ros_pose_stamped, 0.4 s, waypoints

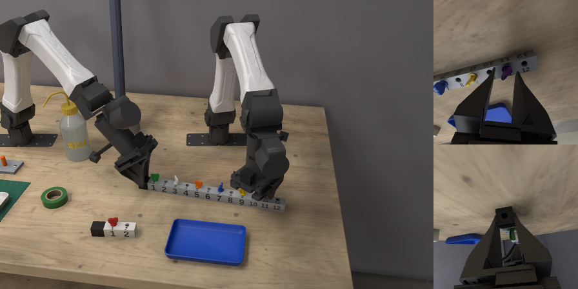R 279 92 20, 15 59 -79, -97 25 0, 25. L 358 406 45, 0 0 -100, 67 74 1, 32. Camera 1117 256 710, -82 3 -57, 3 100 1
right_pose: {position: {x: 0.2793, y: 0.0922, z: 0.0196}, orientation: {x: -0.580, y: 0.749, z: 0.196, w: 0.255}}
right_gripper: {position: 0.0247}
left_pose: {position: {x: 0.3583, y: 0.4063, z: 0.0445}, orientation: {x: 0.359, y: 0.933, z: 0.002, w: 0.001}}
left_gripper: {position: 0.0325}

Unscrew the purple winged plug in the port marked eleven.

right_pose: {position: {x: 0.2792, y: 0.0920, z: 0.0196}, orientation: {x: -0.581, y: 0.749, z: 0.196, w: 0.252}}
right_gripper: {position: 0.0143}
left_pose: {position: {x: 0.3584, y: 0.4063, z: 0.0446}, orientation: {x: 0.578, y: 0.816, z: 0.002, w: 0.001}}
